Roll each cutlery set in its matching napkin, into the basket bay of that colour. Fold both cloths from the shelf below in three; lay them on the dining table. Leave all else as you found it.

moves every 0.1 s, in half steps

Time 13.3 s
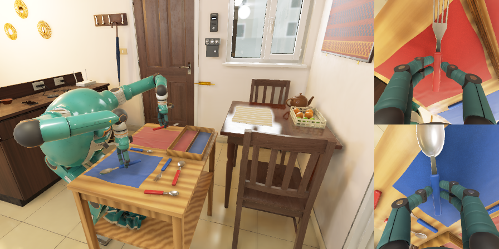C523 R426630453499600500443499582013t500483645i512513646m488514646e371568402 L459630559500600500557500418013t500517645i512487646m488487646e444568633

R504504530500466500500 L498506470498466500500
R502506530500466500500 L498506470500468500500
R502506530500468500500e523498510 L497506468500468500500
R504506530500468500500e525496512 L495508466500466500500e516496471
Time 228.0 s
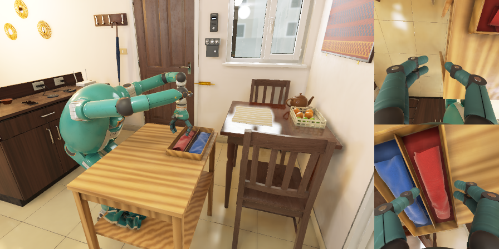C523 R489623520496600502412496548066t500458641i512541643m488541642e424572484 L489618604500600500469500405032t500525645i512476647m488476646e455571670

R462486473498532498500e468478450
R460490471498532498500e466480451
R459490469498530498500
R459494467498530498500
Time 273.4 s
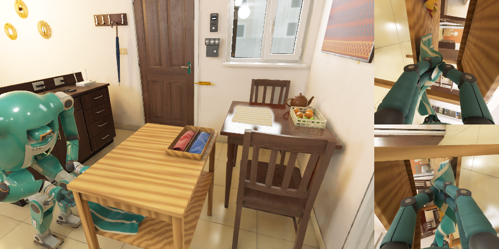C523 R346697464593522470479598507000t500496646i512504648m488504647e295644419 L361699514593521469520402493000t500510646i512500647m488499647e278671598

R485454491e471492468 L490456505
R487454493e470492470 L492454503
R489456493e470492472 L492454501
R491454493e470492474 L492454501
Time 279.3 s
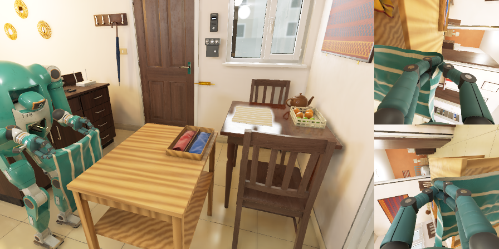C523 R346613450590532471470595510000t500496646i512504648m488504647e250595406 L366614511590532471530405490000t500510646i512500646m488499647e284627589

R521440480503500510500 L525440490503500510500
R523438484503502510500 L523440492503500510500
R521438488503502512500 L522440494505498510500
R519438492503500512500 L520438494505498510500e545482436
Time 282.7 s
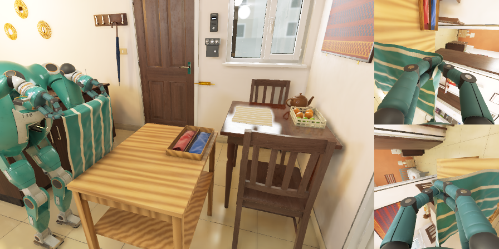C523 R375563439580553474449585517000t500495646i512504648m488504646e283562402 L395565502581553474550415484000t500510646i512500646m488499647e330598549

R547506482 L547506484e523484512
R547506484 L547506484500500500500e530480520
R547512484 L547510486e525484516
R545512484 L545512486e523484516
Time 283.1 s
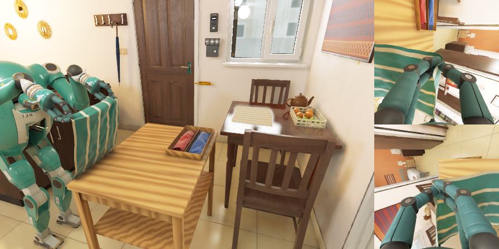C523 R386565436580553474449585517000t500495646i512504648m488504646e286562404 L406567498581553474551415483000t500510646i512500646m488499647e335594552

R545514484 L545514484e526482520
R545516484 L545514484
R543518485 L545518486
R541518485 L543518487
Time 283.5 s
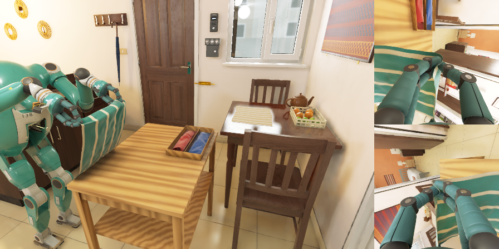C523 R396569432580553474449585517000t500495646i512504648m488504646e290563407 L416571495581553474551415483000t500510646i512500646m488499647e339591555

R541522487 L541520485
R541524487 L541524487
R541526485 L541526487
R537530487 L539528487
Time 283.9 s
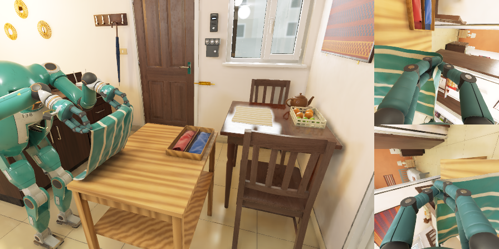C523 R405575429580553474449585517000t500495646i512504648m488504646e294565410 L425576492581553474551415483000t500510646i512500646m488499647e341589554

R535532487 L537530487
R533532489 L533532489
R533534489 L531536492
R529538490 L529538492
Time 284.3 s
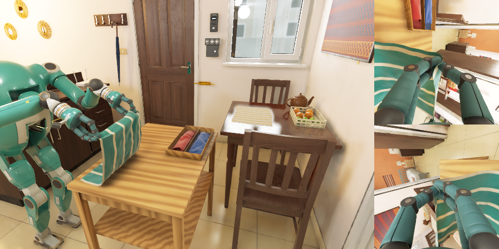C523 R413582427580553474449585517000t500495646i512504648m488504646e297567414 L433584489581553474551415483000t500510646i512500646m488499647e342587554

R527540490 L527540490
R523542492 L525542490e495500490
R521544492 L523542492
R517540493 L518540495
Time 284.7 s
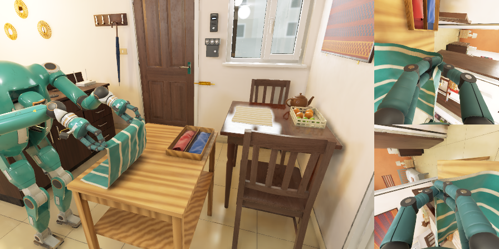C523 R418592425580553474449585517000t500495646i512504648m488504646e299570418 L438593488581553474550415483000t500510646i512500646m488499647e342587552

R514534495 L514534495
R508526497 L510524497
R504516498 L506514498
R502506500
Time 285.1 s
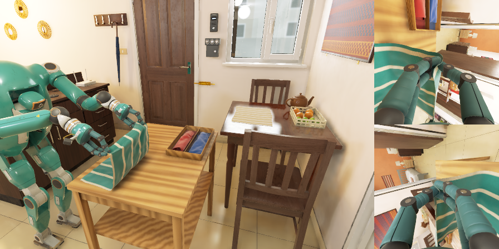C523 R419596425581553474450585517000t500495646i512504648m488504646e300572420 L440598487581553474550415483000t500510646i512500646m488499647e342587552

hold
hold
hold
hold
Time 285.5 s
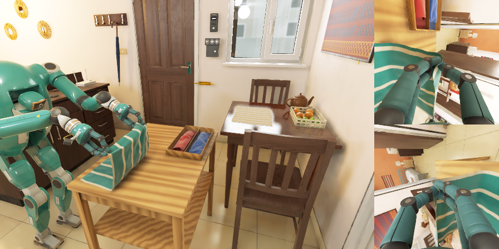C523 R420596425581553474450585517000t500495646i512504648m488504646e300572420 L440598487581553474550415483000t500510646i512500646m488499647e342587552

hold
hold
hold
R500504500 L500504500
R500506500 L500506500
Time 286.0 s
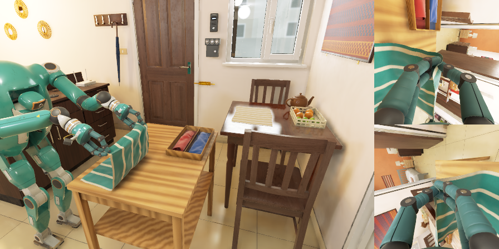C523 R420597425581553474450585517000t500495646i512504648m488504646e300572420 L440598487581553474550415483000t500510646i512500646m488499647e342587552

R498514500 L498512500
R498518500 L496518500
R496522500500498500500 L496524500
R496524500 L496526502
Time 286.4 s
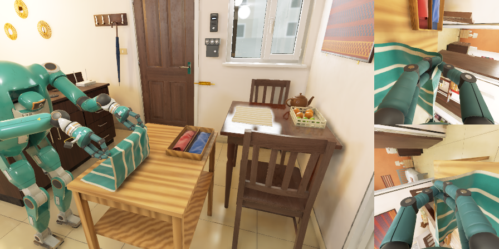C523 R419600425581553474449585516000t500495646i512504648m488504646e299574420 L439602487581553474550415483000t500510646i512500646m488499647e341588553

R496526500 L496526502
R496526502 L498526500
R496524500 L498526500
R496526500 L496528502
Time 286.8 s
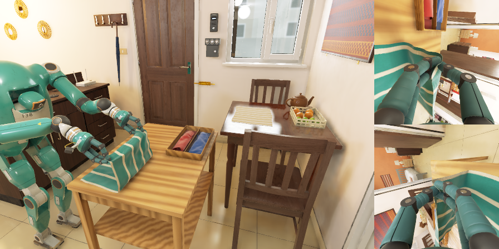C523 R418606425581553474449585516000t500495646i512504648m488504646e298577421 L439608487581553474550415483000t500510646i512500646m488499647e339591553

R496528500 L496526502
R496526502e494520506 L496526500
R498522502 L496522500
R498520500 L496520502
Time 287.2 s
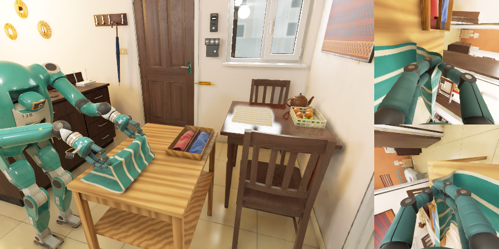C523 R418612425581553474449585516000t500495646i512504648m488504646e297580422 L438614487581553474550415483000t500510646i512500646m488499647e338593554

R498512500 L498514502498500500500
R498510500 L500510500
hold
hold
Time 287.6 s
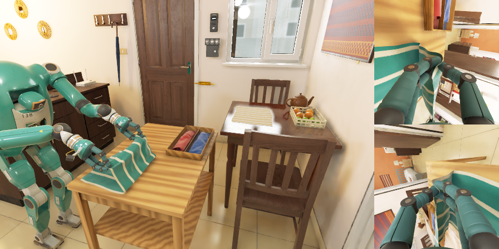C523 R417614425581553474449585516000t500495646i512504648m488504646e297581422 L437616488581553474551415484000t500510646i512500646m488499647e337594554

hold
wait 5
R498500500 L498500502
R496500502 L496500502 B501500500
R494500502 L496502504 B503499500
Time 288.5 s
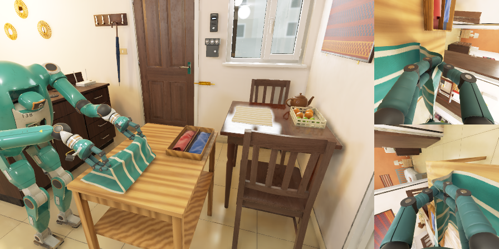C523 R417614425581553474450585516000t500495646i512504648m488504646e297581422 L437616488581553474550415484000t500510646i512500646m488500647e337594555

R494500502 L494502504 B504499500
R494502504 L492502505 B505499500
R491500507 L491500507 B506498500
R489500509 L489500509 B507498500
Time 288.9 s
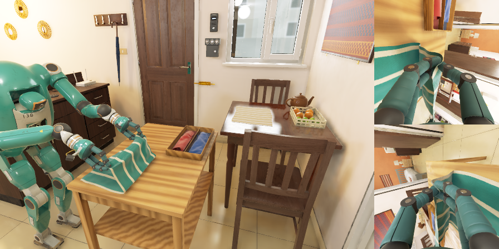C523 R417614425581553474450585516000t500495646i512504648m488504646e298582420 L437616488581553474550415484000t500510646i512500646m488499647e338596555

R487502509 L487500507e486514503 B507498500
R485502509 L487502509e486516503 B508498500
R485498511 L485500511 B510498500
R483502511 L481502514 B511497500
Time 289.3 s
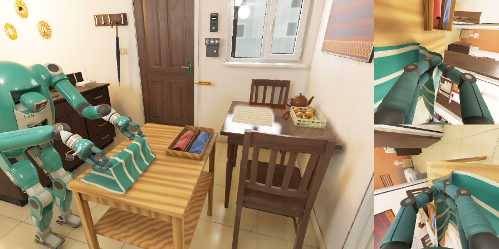C523 R417614425581553474450585516000t500495646i512504648m488504646e299583417 L437615488581553474550415484000t500510646i512500646m488500647e339600554

R483500511 L483500511 B511497500
R479500512 L481502512 B512497500
R477500514 L479500514 B512497500
R479500516 L477500518 B513496499
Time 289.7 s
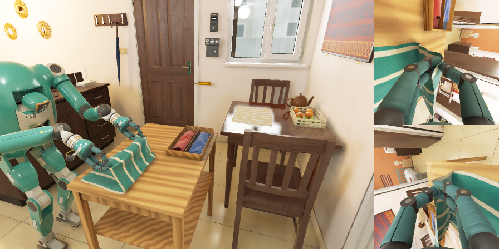C523 R417614425581553474450585516000t500495646i512504648m488504646e300585412 L437616488581553474550415484000t500510646i512500646m488499647e340604555

R477500516 L477500516 B514496499
R475500516 L475502514 B514496500
R475502516 L475502516 B515496500
R475500518 L473500518 B515496500
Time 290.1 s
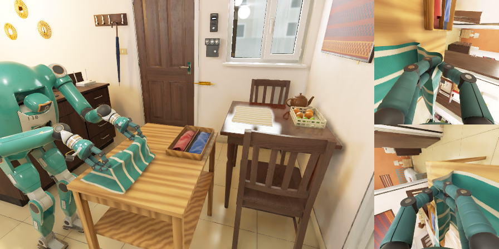C523 R417614425581553474450585516000t500495646i512504648m488504646e302587407 L437616487581553473550415484000t500510646i512500646m488500647e342608555

R475500518 L473500518 B515496500
R473502518 L473500518 B516496500
R471500518 L473500518e479518510 B516496500
R473500518 L475502518 B516496500
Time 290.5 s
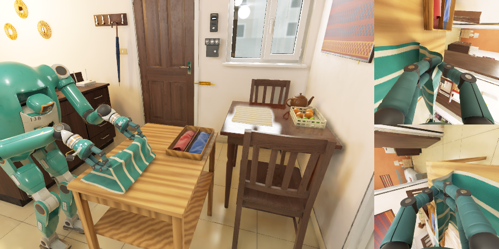C523 R417614425581553474450585516000t500495646i512504648m488504646e305588402 L437616488581553473550415484000t500510646i512500646m488500647e344612554

R473500518 L473500518 B516496500
R473500518 L471500518 B516496500
R471502518 L471502518 B516496500
R473500518 L473500518 B516496500
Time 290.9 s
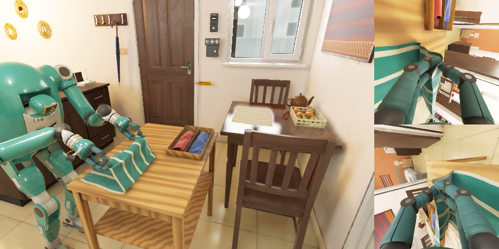C523 R417614425581553474450585516000t500496646i512504648m488504646e309590397 L437616488581553473550415484000t500510646i512500646m488500647e346616554

R473498518e486512501 L475500518 B516496499
R473500518e486514503 L475500518 B516496499
R475502518 L475500516 B515496500
R475500518 L475502516 B515496500
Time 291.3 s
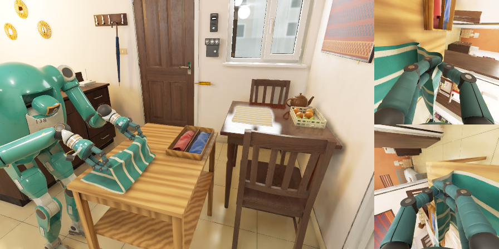C523 R417614425581553474450585516000t500496646i512504648m488504646e312592393 L438616487581553473550415484000t500510646i512500646m488500647e348618554

R475500516 L475500516 B514496500
R477500514 L477500516e479512508 B514496500
R477500516 L477500516 B513496500
R479500514 L477502514 B513497500
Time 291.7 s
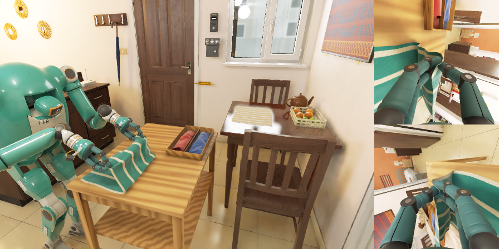C523 R417614425581553474450585516000t500496646i512504648m488504646e315594390 L438616487581553473550415484000t500510646i512500646m488500647e349621553

R481498514 L479500514 B512497500
R483500513 L483500513 B511497500
R483500511 L483500511 B510497500
R483500509 L483500509 B509498500
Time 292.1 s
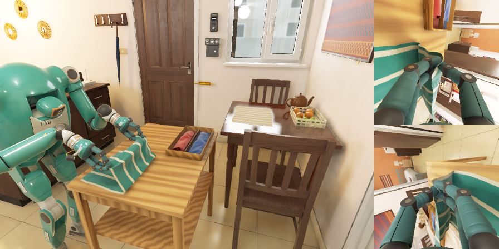C523 R417614425581553474450585516000t500496646i512504648m488504646e318595387 L438616487581553473550415484000t500510646i512500646m488500647e350622553

R485500509 L487500509 B508498500
R487500511 L489500509 B508498500
R489500509 L489500509 B507498500
R490502505 L491500507 B506498500
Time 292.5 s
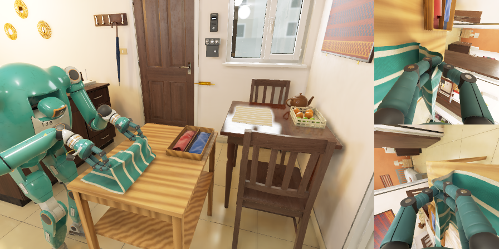C523 R418614425581553474450585516000t500496646i512504648m488504646e320596385 L438616487581553473551415484000t500510646i512500646m488500647e351623552

R492500505 L492500505 B505499500
R494500504 L494500504 B504499500
R496500504 L496500504
L496500502 B501500500
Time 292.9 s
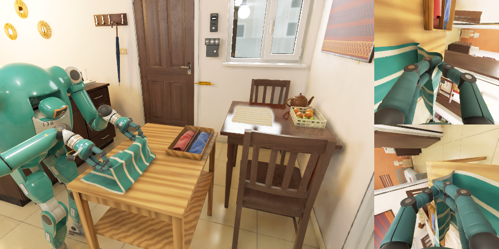C523 R418614425581553474450585516000t500495646i512504648m488504646e321597385 L438616487581553473550415484000t500510646i512500646m488500647e352623552

hold
hold
R500500500
hold
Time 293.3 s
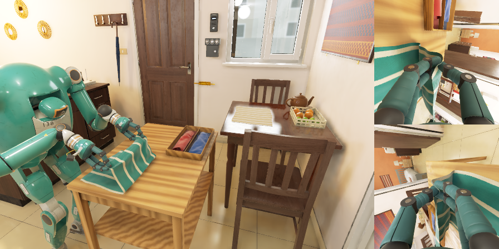C523 R418614425581553474450585516000t500496646i512504648m488504646e321597385 L438616487581553473550415484000t500510646i512500646m488500647e352623553

hold
hold
hold
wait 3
R504500500 L504500500
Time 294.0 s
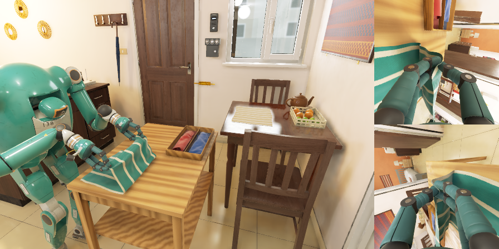C523 R418614425581553474450585516000t500496646i512504648m488504646e321597385 L438616487581553473550415484000t500510646i512500646m488500647e352623553

R508500497 L508500497
R516502495 L516502495
R521504492 L521504492
R527508492 L527508490
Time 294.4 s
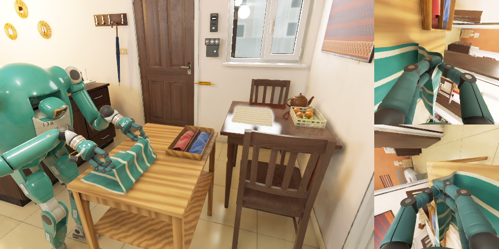C523 R421615424581553474450585516000t500496646i512504648m488504646e323596385 L442616486581553473550415484000t500510646i512500646m488500647e354623552

R529510492 L529510490
R529512492 L529512490
R527516492 L529512490
R525520492 L527516490
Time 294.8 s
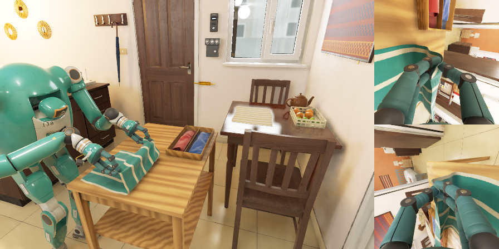C523 R428618422581553474450585516000t500496646i512504648m488504646e325596386 L448619484581553473550415484000t500510646i512500646m488500647e358621550

R523520492 L525516490
R514524495 L523520492e505498490
R502528500 L520524494
R488528505 L504526500
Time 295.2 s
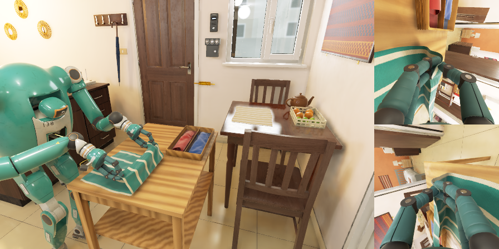C523 R430623421581553474450585516000t500496646i512504648m488504646e326597388 L453624482580553473551415484000t500510646i512500646m488500647e360620549

R479522510 L490526505
R473520512 L481526510
R475518510 L477522512
R475520510 L477522512
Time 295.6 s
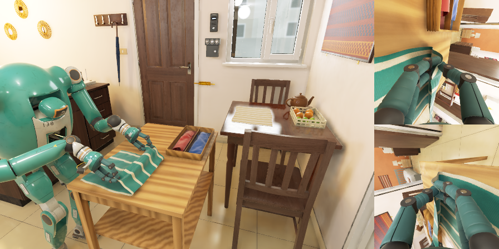C523 R425628424581553474450585516000t500495646i512504648m488504646e322600388 L448630484581553473550415484000t500510646i512500646m488500647e355622552

R477522510 L477524510
R477522512 L477522510
R475520512 L477522512
R475522510 L477524512
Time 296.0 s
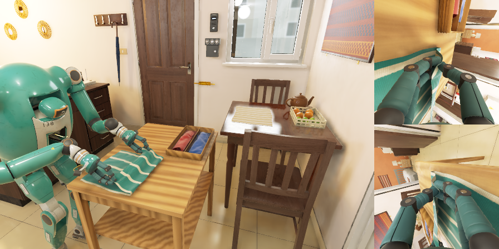C523 R419633426581553474450585516000t500496646i512504648m488504646e318603389 L443635487581553473550415484000t500510646i512500646m488500647e350624555

R477522510 L479522512e471508508
R479518510 L481518510
R481516508 L483516509
R486512505 L486512505
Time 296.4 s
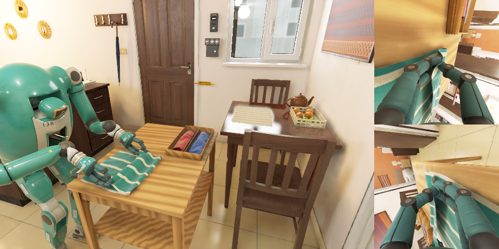C523 R415637428581553474450585516000t500495646i512504648m488504646e315605390 L439638489581553473550415484000t500510646i512500646m488500647e344626557

R492508505 L492508505
hold
hold
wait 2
R496500500 L496500500
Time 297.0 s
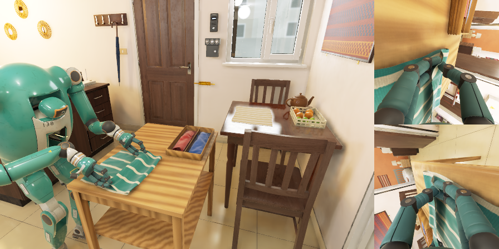C523 R414637428581553474450585516000t500495646i512504648m488504646e314606390 L438639489581553473550415484000t500510646i512500646m488500647e343626558

R492500503 L492500503
R490500503 L490500503
R492498503 L490500503
R492498503 L492500503
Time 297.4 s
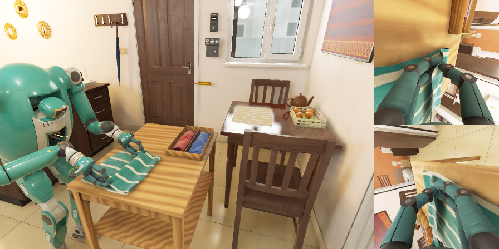C523 R412637429581553474450585516000t500495646i512504648m488504646e313606390 L436639490581553473550415484000t500510646i512500646m488500647e341626559

R492500503 L492498503
R494500500
hold
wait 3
Rt500510495i500491496m500494497 Lt500489495i500506497m500507497
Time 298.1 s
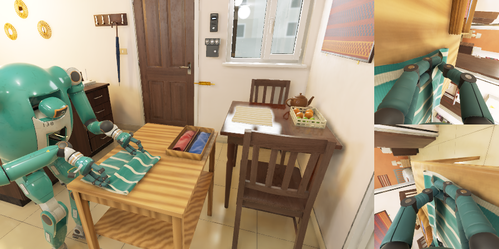C523 R411637429581553474450585516000t500495646i512504648m488504646e312606390 L435639490581553473550415484000t500510646i512500646m488500647e341626559

Rt500501498i500500498m500502499 Lt500497498i500496499m500497499
Rt500489499i500511499m500511500 Lt500506499i500485500m500486500
Rt500486500i500514499m500514500 Lt500509500i500482500m500483500
Rt500485500i500515499m500514500 Lt500511500i500483500m500484500
